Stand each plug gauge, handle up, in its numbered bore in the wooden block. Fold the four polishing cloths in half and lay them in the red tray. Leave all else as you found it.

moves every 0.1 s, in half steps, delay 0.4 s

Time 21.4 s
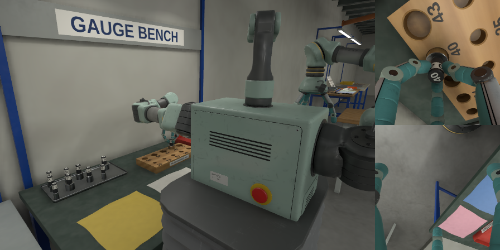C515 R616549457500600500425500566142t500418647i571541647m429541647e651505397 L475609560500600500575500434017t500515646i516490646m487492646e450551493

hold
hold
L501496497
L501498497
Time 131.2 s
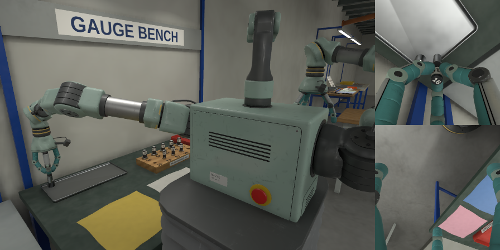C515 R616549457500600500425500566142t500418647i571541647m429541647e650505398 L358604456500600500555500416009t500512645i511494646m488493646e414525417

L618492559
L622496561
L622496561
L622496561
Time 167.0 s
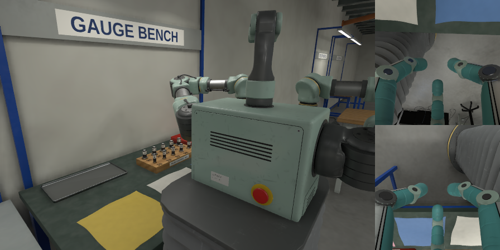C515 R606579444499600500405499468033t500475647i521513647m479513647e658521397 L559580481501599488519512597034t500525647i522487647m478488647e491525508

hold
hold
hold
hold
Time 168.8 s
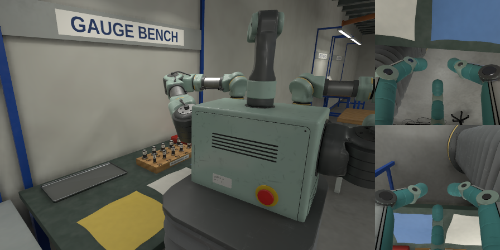C515 R600579448499600500408499460033t500475647i521513647m479513647e656521406 L550579485500600499511500599034t500525647i522487647m478488647e482522501

B494490584
B494490584
B494490582
R502498496502500499500 L503498498501500502500 B495490578
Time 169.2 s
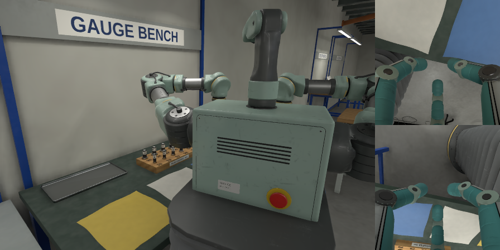C515 R586579455500600499418499443033t500475647i521513647m479513647e650521424 L530579482500600499492501600034t500525647i522487647m478488647e460522484

B495491573
L503496498 B495492566
B495493557
B496494547
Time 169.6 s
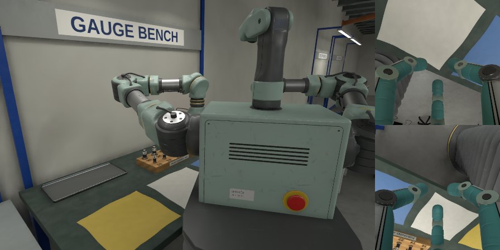C515 R568579460500600499433499425033t500475647i521513647m479513647e637521445 L507579473501600500469501595034t500525647i522487647m478488647e438522458

B497496536
L503498498 B499497524
B500498512
B500500508
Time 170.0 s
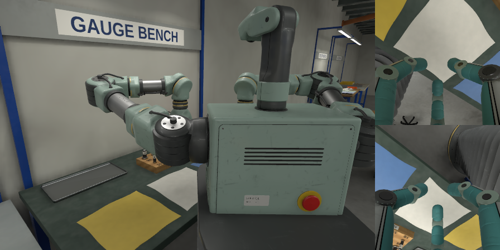C515 R555579460500600500447500415033t500475647i521513647m479513647e623521458 L492579463500600500453500588034t500525647i522487647m478488647e426522435

B500501513
B501502525
B501502537
B501503548
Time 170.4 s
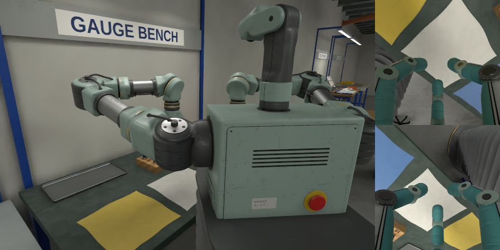C515 R547579460500600500455500411033t500475647i521513647m479513647e617521463 L484579456500600500445500583034t500525647i522487647m478488647e422522425

B502504558
B502504566
B502505573
B502505579
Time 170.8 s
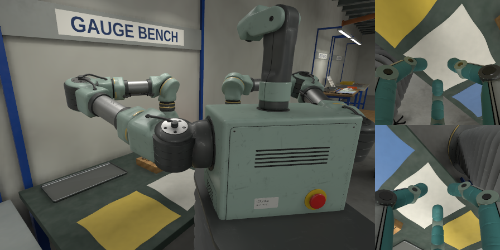C515 R543579460500600500460500409033t500475647i521513647m479513647e610521468 L480579454500600500441500581034t500525647i522487647m478488647e418522417

B503505583
B503505585
B503506584
B502506582
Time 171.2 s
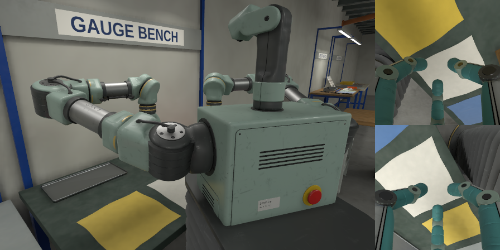C515 R522579458500600500478500402033t500475647i521513647m479513647e589521478 L462579440500600500426500568034t500525647i522487647m478488647e409522394

B502505579
B502504574
B502504567
B502504558
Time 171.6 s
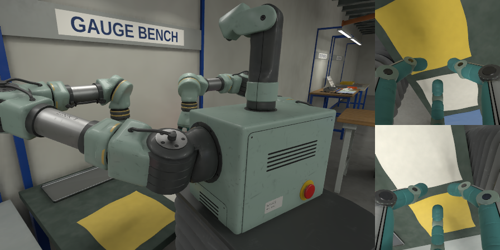C515 R498579450500600500501500400033t500475647i521513647m479513647e558521486 L444579419500600500413500549034t500525647i522487647m478488647e403522361

B501503548
B501502537
B501502526
B501501514
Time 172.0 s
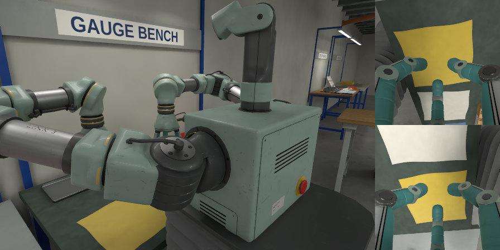C515 R481579440500600500520500402033t500475647i521513647m479513647e531521486 L433579399500600500405500531034t500525647i522487647m478488647e405522332

hold
hold
hold
hold
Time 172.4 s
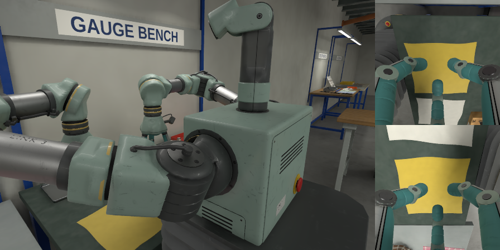C515 R470579431500600500533500406033t500475647i521513647m479513647e516521484 L428579384500600500402500518034t500525647i522487647m478488647e408522317

hold
R502506499 L504504502
R500514500 L506514506
R498534501 L512532514500502500500
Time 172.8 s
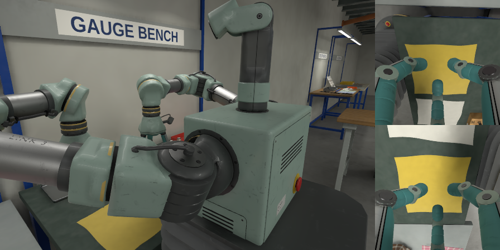C515 R469579431500600500534500406033t500475647i521513647m479513647e515521484 L428579383500600500402500518034t500525647i522487647m478488647e408522316

R495552503500502500500 L514550522
R492578503 L518574531
R488596503500504500500 L521594536500502500500
R487612502500504500500 L524608540500504500500
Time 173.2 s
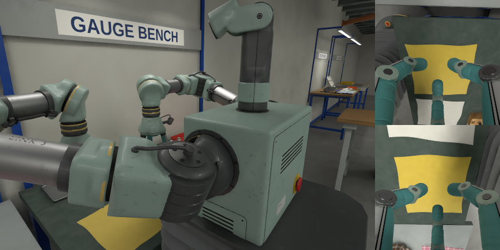C515 R469580431500600500534500406033t500475647i521513647m479513647e515521484 L428580383500600500402500518034t500525647i522487647m478488647e408522316

R487616502 L525612541
R489606502501504502500 L523604535501504502500
R494590502 L519592528
R497574502 L515576519
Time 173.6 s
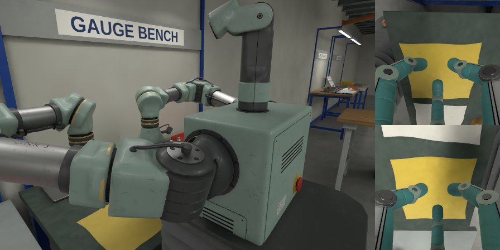C515 R468591431500600500533500406033t500475647i521513647m479513647e513529484 L430591387500600500402500519034t500525647i522487647m478488647e406528322

R500564500 L510564512
R500558500 L507558507
R500552500 L505554504
R502544499 L504546502
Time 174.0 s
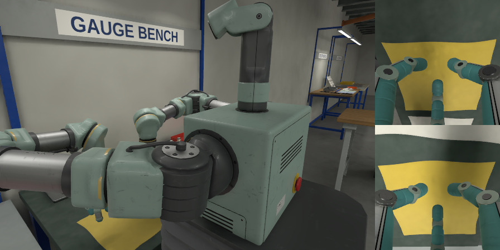C515 R465608431501600500531500405034t500475647i521513647m479513647e510541484 L434608393500600499402500521034t500525647i522487647m478488647e405539331

R502532499 L503534501
R502518499
hold
hold
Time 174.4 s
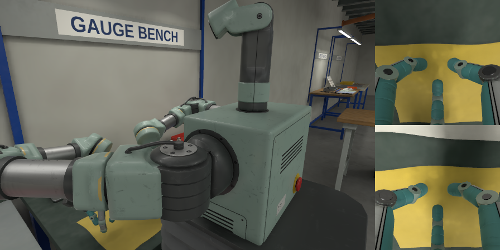C515 R465619431500600501531500405034t500475647i521513647m479513647e510548484 L435619395500600500402500521034t500525647i522487647m478488647e405546334

hold
R504502499 L503502501
R504506499 L503504501
R504510499 L503510501
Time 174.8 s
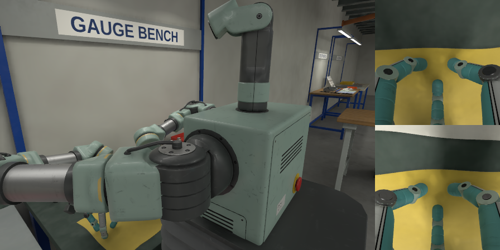C515 R464623431500600501530501405034t500475647i521513647m479513647e509551483 L435623395500600500402500521034t500525647i522487647m478488647e405549334

R503512501 L503512501
R503512501 L503512501
R503510501 L503510501
Li500501500
R503506501
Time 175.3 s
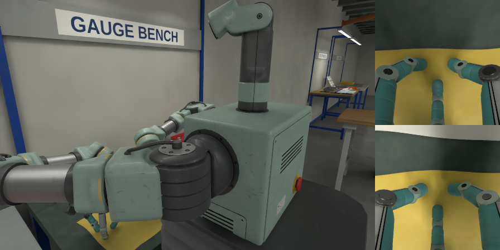C515 R465624431500600501531501405034t500475647i521513647m479513647e509552483 L435624395500600500402500521034t500525647i522487647m478488647e405549334

Lm500499500
hold
hold
Rt500505500i496498500m504498500 Lt500495500i496502500m504502500
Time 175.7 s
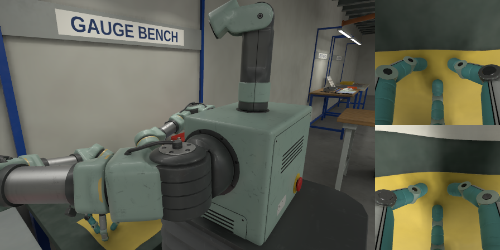C515 R465625431500600501531501405034t500475647i521512646m479512646e509553483 L435625395499600500402499521034t500525647i522487647m479488647e405550334

hold
Rt500505500 Lt500495500
Rt500500499i500499500m504497500 Lt500500499i500501500m505503500
Rm504498500 Lm504502500
Ri500499500m504498500 Lm505502500
Rm505498500 Lm505503500
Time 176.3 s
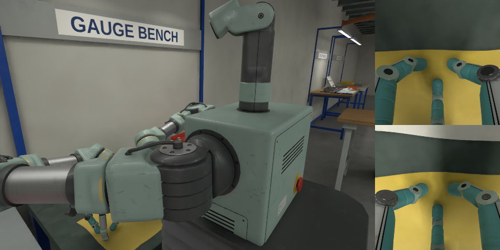C515 R465625432500600501531501405031t500476647i521513647m481511647e509552483 L435625395499600500402499521032t500524647i522487647m481489647e405550335

Rm505498500 Li499500500m505502500
Rt500508498i489494496m511494495 Lt500496499i493503498m506503497
Rt500517493i478488489m521488487 Lt500487495i481510492m517509490
Rt500523488i471484481m528484479 Lt500479490i472515484m526515481
Rt500518490i478487485m521489484 Lt500480490i472515483m523513482
Rt500512494i484492490m515493490 Li483509489m516509489
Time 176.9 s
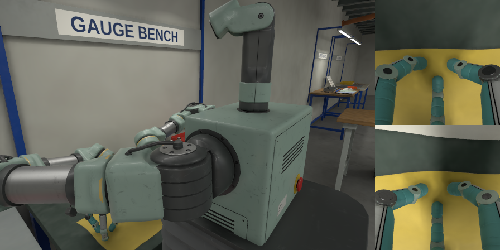C515 R464625431500600500531500405029t500476646i522512647m484509647e509553483 L435625396500600500402500521029t500524646i523488647m485492647e405550335

Rt500492506i507506507m492506508 Lt500510505i508493506m490493508
Rt500494506i505505507m493505508 Lt500506505i505496506m494495507
Rt500496504i503503505m495504506 Lt500504504i503497505m495496506
Rt500500503i500501503m500500503 Lt500501503i500499503m500500503
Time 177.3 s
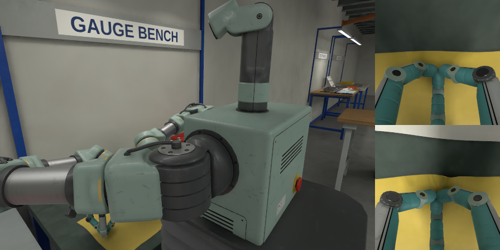C515 R464627432500600500531500405000t500490641i508502640m497500639e510553483 L434627396500600500402500521000t500511641i508497640m499500639e405551335

Rt500502502i498500502m502500502 Lt500499502i499500502m501501502
R501500502t500503501i497499501m503499501 L501500502t500498501i498501501m503501501
Rt500504500i496498500m504498500 Lt500496501i497501501m504502501
Rt500505500i495498500m505498500 Lt500495500i496502500m504502500
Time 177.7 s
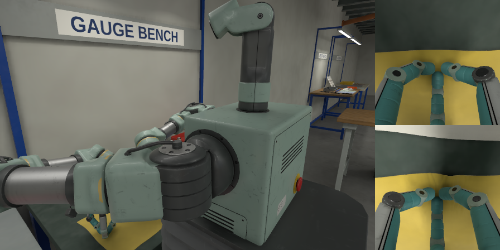C515 R465626431500600501531501405005t500487645i510505645m493503645e509553483 L435626395499600500402499521006t500514645i511494645m494497645e405551334

Rt500505500i495498500m505497500 L500502500t500495500i494502500m505503500
Rt500506499i494497499m501499499 Lt500494500i498500499m501501499
Rt500507499i493497499 Lt500494499i500499499
Ri496498498m500500498 L501504497t500495499i498500499m498500499
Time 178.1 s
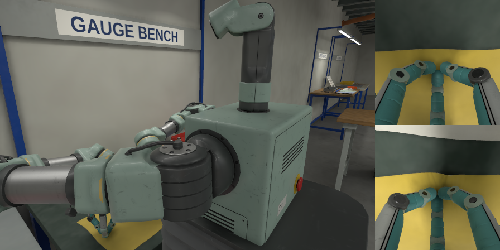C515 R465625431500600501531501405001t500490647i509504647m494503647e509552483 L435625396499600500402499521004t500512647i511495647m495497647e405550335

R502500499t500494498i506503498m493503498 L501500497t500508498i503497499m489495498
R502494499t500485498i515509497m485508497 L503492498t500518498i511493499m480490497
R502484499t500475497i524513496m479511498 L503482498t500532499i522488499m474487497
R502470499t500471498i525514499m477513500 L504470499t500531498i528484499m475486500
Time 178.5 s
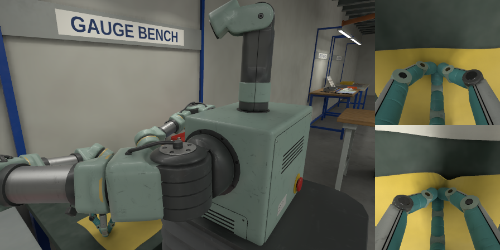C515 R465625431500600500531500405000t500492648i506504648m495504648e509552483 L435625396499600500402499521000t500508648i509495647m496497648e405550335

R503470498t500474500i523513501m478513501 L506468498t500523500i523487500m479488502
R504474495500496500500i514508502 L507474500500504500500t500510501i513492501m488493502
R504484495500492500500 L507482500500506500500i505497501
R502490496500488500500 L504490499500512500500
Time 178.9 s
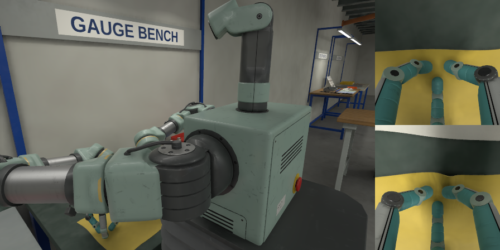C515 R464625431500600501531500405025t500479646i518510645m482511645e509552483 L435625396500600500402500521030t500525646i518489646m480489645e405550334

R502494496500484500500 L504494499500516500500
R504494495500480500500 L506496498500520500500
R503496493500478500500 L507496500500522500500
R503496493500476500500 L509496499500524500500
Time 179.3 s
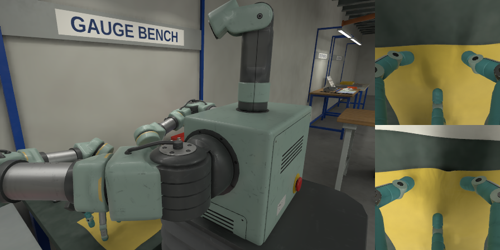C515 R465621431500600501532501405074t500454646i539522646m461523646e509549483 L435621395500600500403500522076t500547647i540477647m461478647e405547334

R503498493500476500500 L509496499500524500500
R503498493500474500500 L509496499500526500500
R504498492500474500500 L510496501500526500500
R504496492500474500500 L510498501500526500500
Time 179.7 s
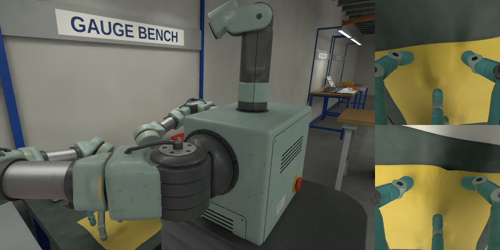C515 R465620430500600501540501408076t500454646i540523647m460523646e509548483 L436620395500600500405500530076t500546647i540477647m461478647e405546334

R504496492500476500500 L510498501500524500500
R503496491498476501500 L509498499500524500500
R503498491498476501500 L509496499500524500500
R503498491500476500500 L509496499500524500500
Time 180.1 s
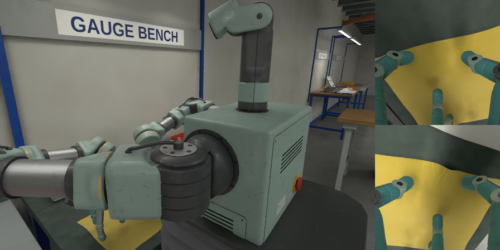C515 R465620429500600501554500416076t500454646i540523647m460523646e508547482 L437620395500600500411500545076t500546647i540477647m461477647e405545335

R503498493500478500500 L508496502500522500500
R504498495500482500500 L507498500500518500500
R502498496500486500500 L506498501500514500500
L504498499
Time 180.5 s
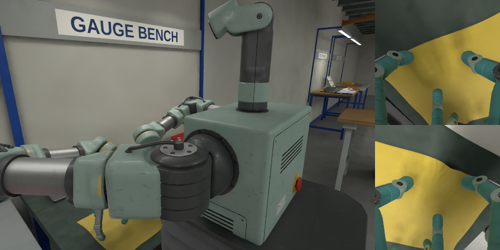C515 R465620428500600500565500424076t500454646i540523647m460523646e507546482 L438620395500600500417500556076t500546647i540477647m461477647e405545336

R503498498500494500500 L504498499
hold
hold
hold
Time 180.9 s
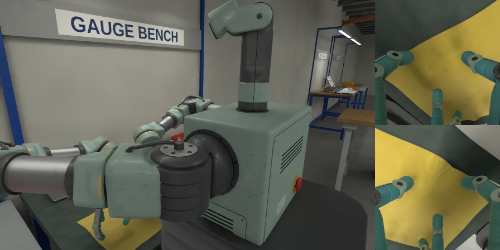C515 R465620427500600500573500431076t500454646i540523647m460523646e506545481 L439620395500600500424500565076t500546647i540477647m461477647e405544336

R502502499 L503502501
R502506499 L503506501
R502512499 L503512501
R502516499 L503516501
R502520499 L503520501
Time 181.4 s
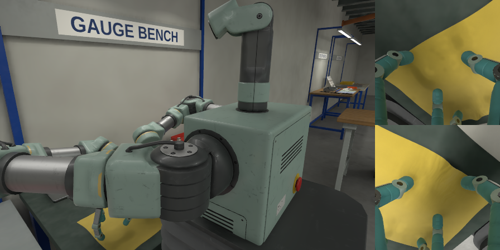C515 R465620427500600500574500433076t500454646i540523647m460523646e506545481 L439620395500600500425500566076t500546647i540477647m461477647e405544337

R502520499 L503520501
R503518501 L503518501
R503514501 L503514501
L503506501501502502500
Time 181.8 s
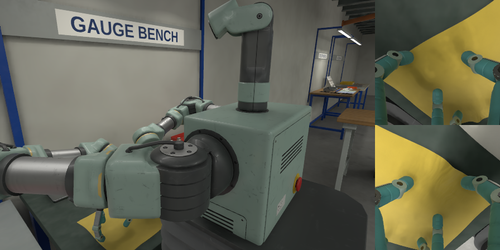C515 R465622427500600500574500433076t500454646i540523647m460523646e506546481 L439622395500600500425500566076t500546647i540477647m461477647e405545337

hold
hold
L503500501500500500500
Lm499499500
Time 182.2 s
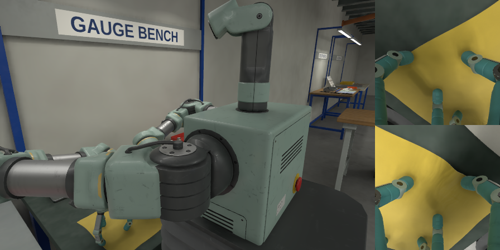C515 R465625426500600500575500433076t500454646i540523647m460523646e506548480 L439625396500600500425500566076t500546647i540477647m461477647e405547337

hold
Rt500508500i493496500m507495500 Lt500491500i493504500m507504500
Rt500512500i490494500m510494500 Lt500488500i490506500m510506500
Rt500512500i490494500m510494500 Lt500488500m511506500
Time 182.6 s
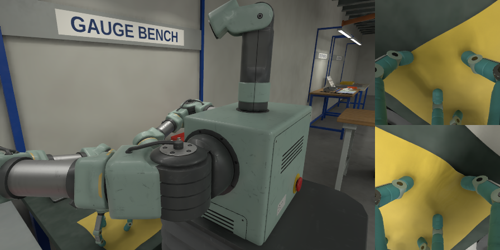C515 R465625426500600500574500433076t500454646i540523646m460523646e506549480 L439625396500600500426500567076t500546647i540477647m461478647e405547338

Rt500512500i489494500m510494500 Lt500488500i489506500m511506500
Rt500504500i489494500m509495500 Lt500494500i489506500m505503500
Rt500504500i499500500m504498500 Lt500495500i499500500m505503500
Rt500500501i498499499 L503502501t500494498i493504498m506503498
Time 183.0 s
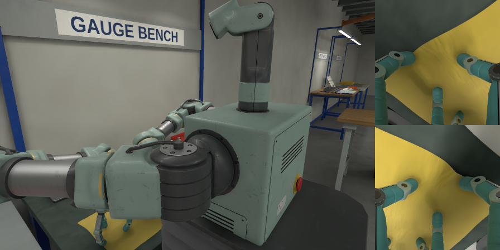C515 R465625426500600500574500433063t500462646i536520647m465520647e506549480 L439625396500600500426500567064t500538647i537479647m465480647e405547338

Rt500507499i490494497m507496498 Lt500485495i481511493m517510493
Rt500502500i496497500m502499500 Lt500479490i470517487m526515486
Rt500505498i494496498m505496498 Lt500482492i474515488
Rt500513495i485491495m515491494 Lt500512505i507496505m488493506
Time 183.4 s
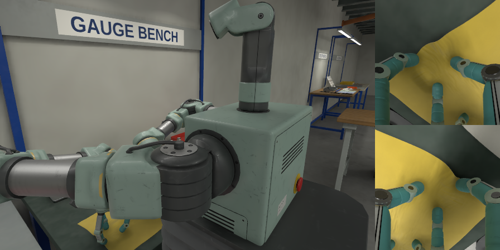C515 R465625427501600500574500433050t500470646i533519647m474515647e506548480 L439625395500600499426500567050t500529647i534481647m473485647e405547338

Rt500520492i477486490m523487488
Rt500495502i502501502m495503502 Lt500516506
Ri507504505 Lt500509502
Li504498501
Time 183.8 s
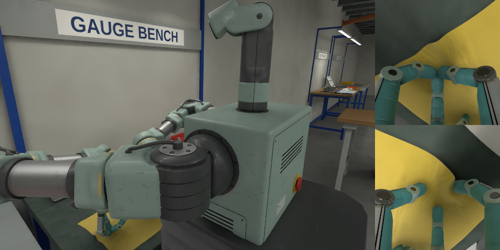C515 R465626427500600500574500433040t500475646i528517646m478513645e506549480 L439626396500600500426500567000t500509639i508495637m495497636e405548338

L503498501t500504500i504498501
Rt500496501i503502501 Lt500504500m497498501
Ri504502501m498501501 Li504498502
Ri504503501 Lt500500501
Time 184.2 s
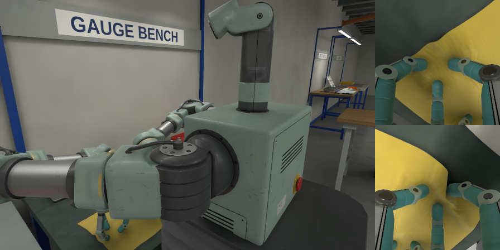C515 R465626426500600500574500433032t500476646i522512645m480512645e506549480 L439626396500600500426500567035t500526646i522487646m477487646e405548338

Rt500497501m498501501 Li504498501m497498501
Ri504503502 Lt500498500
Rt500504500i498499501m503498500 Lt500495500i497501501m503502501
Rt500505500 Lt500494500i496502500m504503500
Rt500505500i496498500m504498500 Lt500495500m505503500
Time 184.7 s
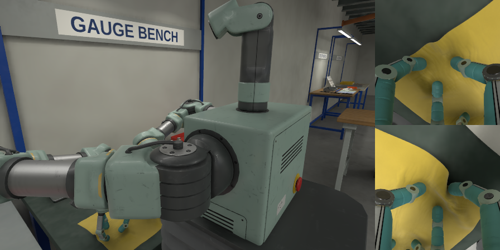C515 R465625426500600500574500433038t500473646i523513646m477514646e506549480 L439625396500600500426500567040t500530646i523487646m476486646e405547338

Rt500505500i495498500m504498500 Lt500494500i494503500m506503500
Rt500505500i495498500m504498500 Lt500495500m506503500
Rt500505500i495497500m504498500 Lt500495500i495503500m506503499
Rt500505500i500500499m504498500 Lt500495500i494503500m502501499
Rt500505500i500500499m504498500 Lt500495500i495503500
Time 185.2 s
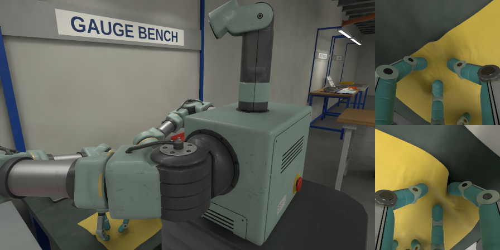C515 R465625426500600500574500433033t500476647i522513647m479512646e506549480 L439625396500600500426500567034t500524647i522488647m477487647e405547338

Rt500505500m504497500 Lt500495500i494503499
Rt500505500m504497500 L500500500t500495499i494504499
Rt500505500m504497500 Lt500495500i499501500
Rt500506500i500500501m504497500 Lt500495500i500501499
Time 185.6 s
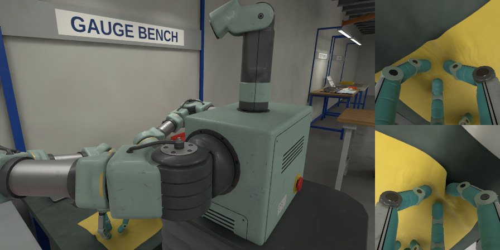C515 R465625427501600500574500433024t500482647i521512647m483510646e506549480 L440625396500600500426500567023t500517647i517491647m480489647e405547338

Rt500501499i501500500m504497500 Lt500496500
Rm505497500 Lt500495500
Rm505497500 Lt500495500
Rm505498500 Lt500495500
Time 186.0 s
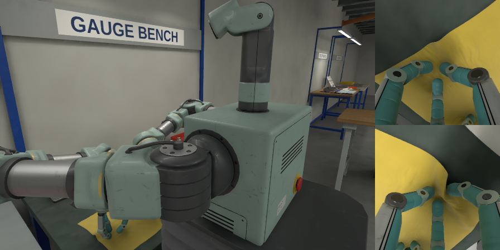C515 R465625427500600500574500433018t500487647i521512646m488507647e506549480 L439625395500600499425500567017t500511646i513491647m481489647e405547338

Rm506498499 Lt500494499
Rt500505498i493496498m509496495 Lt500493496i492505496m509505496
Rt500500501i500500501m502500499 Lt500486491i481511489m520512490
Rt500504501i497499501 Lt500481486i473515481m528516482
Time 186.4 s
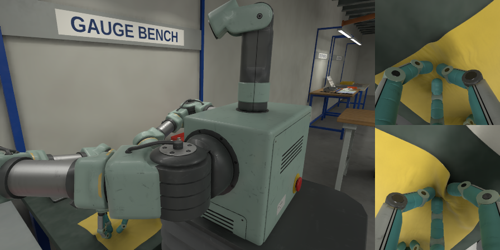C515 R465625426500600500575500433015t500488646i522512646m492504647e506549480 L439625396500600500426500567014t500506647i514492646m481488647e405547338

Ri497498501 Lt500482487i475515481
Rt500505500i496498500 Lt500505503i503499502m494497504
Rt500506500i495497500 Lt500502503i500501502m498499504
Rt500503499i495497500 Lt500505502
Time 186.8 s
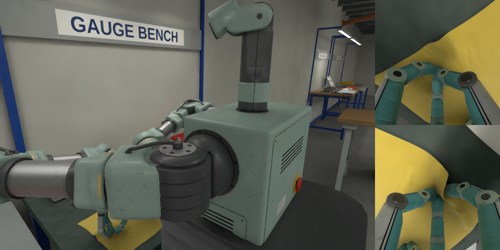C515 R465626426500600500574500433008t500489646i519511646m497502646e506549480 L439626396500600500426500567002t500499644i510494645m488493644e405548338

Rt500501499i495497500 Lt500499501i497502501m503501501
Ri495497500 Li496503500m504502500
Ri494497499 Li495503500m505502500
Ri496498499 Li494503499m505502499
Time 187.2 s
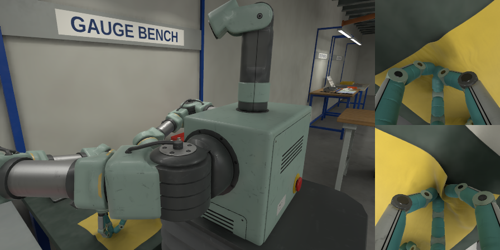C515 R464625427500600500574500433007t500492648i517510647m495504647e506548480 L439626396500600500426500567002t500501646i511494646m487494645e405548338

Rt500511494i487494493m512492492 Li493503499m506503499
Rt500519488i477488484m522486483 Li492504499m507503499
Rt500524484i471484477m527483476 Li492504498m507503499
Li495502497m508504498
